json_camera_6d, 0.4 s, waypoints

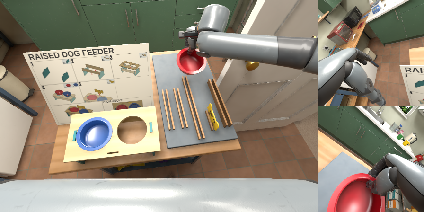R 130 -236 666, 0 49 87, -9 -87 49, 0, tips 17 40 122, 24 53 123, 6 53 123, -13 37 59. L -501 -157 428, 0 51 86, 70 61 -36, 96, tips 17 13 122, 29 -106 123, 6 -107 125, -18 -107 121. Base. Head 0 60. Camera 625, 0 -50 -87
{"right": {"position": [0.130, -0.236, 0.666], "rotation": [-0.996, 0.078, -0.049, -0.092, -0.867, 0.489], "gripper": 0.000, "thumb": [0.017, 0.040, 0.122], "index": [0.024, 0.053, 0.123], "middle": [0.006, 0.053, 0.123], "ring": [-0.013, 0.037, 0.059]}, "left": {"position": [-0.501, -0.157, 0.428], "rotation": [0.711, -0.606, 0.358, 0.704, 0.614, -0.358], "gripper": 0.096, "thumb": [0.017, 0.013, 0.122], "index": [0.029, -0.106, 0.123], "middle": [0.006, -0.107, 0.125], "ring": [-0.018, -0.107, 0.121]}, "base": [0.000, 0.000, 0.000], "head": [-0.001, 1.045]}

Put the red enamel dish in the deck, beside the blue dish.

{"right": {"position": [0.048, -0.130, 0.596], "rotation": [-0.977, 0.182, -0.111, -0.213, -0.845, 0.490], "gripper": 0.000, "thumb": [0.025, 0.078, 0.099], "index": [0.022, 0.031, 0.112], "middle": [0.006, 0.035, 0.112], "ring": [-0.013, 0.037, 0.059]}, "left": {"position": [-0.501, -0.156, 0.428], "rotation": [0.711, -0.606, 0.358, 0.704, 0.614, -0.357], "gripper": 0.096, "thumb": [0.017, 0.013, 0.122], "index": [0.029, -0.106, 0.123], "middle": [0.006, -0.107, 0.125], "ring": [-0.018, -0.107, 0.121]}, "base": [0.000, 0.000, 0.000], "head": [-0.001, 1.044]}
